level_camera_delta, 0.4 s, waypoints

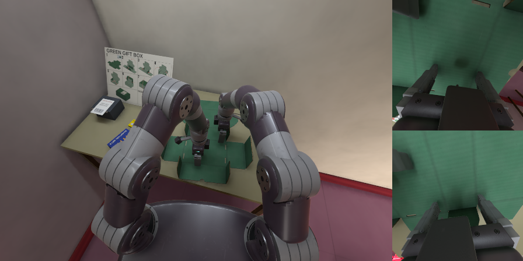R 131 681 504, -1 100 0, 10 0 99, 94. L 12 696 384, 0 100 -1, -10 -1 -99, 93. Base. Head 6 53. Camera 711, 0 80 61, 100 0 0

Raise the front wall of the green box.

R492498448500502500500 L497478482502502504501 B500500500
